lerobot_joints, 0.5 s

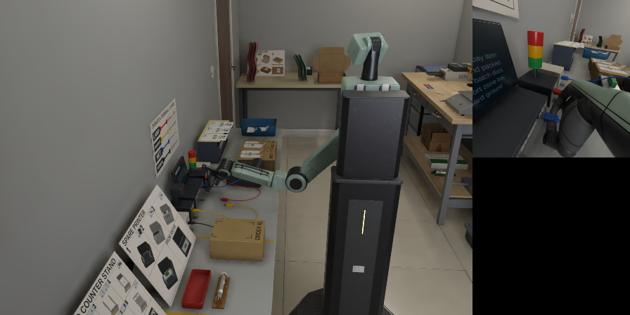R joints -84 35 67 -37 -71 92, 273 734 30, 2 48 -88, 100 5 5, 3, tips 21 40 128, 24 69 131, 8 55 75, -14 52 67. Torso joints 577. Base. Camera -1631 282 1059, 90 14 -40, 14 -99 -3
{"j1.pos": -83.6, "j2.pos": 35.2, "j3.pos": 67.0, "j4.pos": -36.6, "j5.pos": -71.1, "j6.pos": 92.3, "grip.pos": 3, "thumb_x.pos": 20.6, "thumb_y.pos": 39.8, "thumb_z.pos": 128.4, "index_x.pos": 24.3, "index_y.pos": 69.4, "index_z.pos": 130.9, "middle_x.pos": 8.1, "middle_y.pos": 54.6, "middle_z.pos": 75.3, "ring_x.pos": -13.6, "ring_y.pos": 52.1, "ring_z.pos": 67.2, "t1.pos": 576.5, "forward.pos": 0.0, "left.pos": 0.0, "turn_left.pos": 0.0}

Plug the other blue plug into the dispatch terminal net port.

{"j1.pos": -83.9, "j2.pos": 36.9, "j3.pos": 64.2, "j4.pos": -37.0, "j5.pos": -70.2, "j6.pos": 93.0, "grip.pos": 0, "thumb_x.pos": 25.6, "thumb_y.pos": 60.4, "thumb_z.pos": 117.7, "index_x.pos": 28.3, "index_y.pos": 49.0, "index_z.pos": 117.6, "middle_x.pos": 8.1, "middle_y.pos": 54.6, "middle_z.pos": 75.4, "ring_x.pos": -13.6, "ring_y.pos": 52.1, "ring_z.pos": 67.3, "t1.pos": 576.5, "forward.pos": 0.0, "left.pos": 0.0, "turn_left.pos": 0.0}
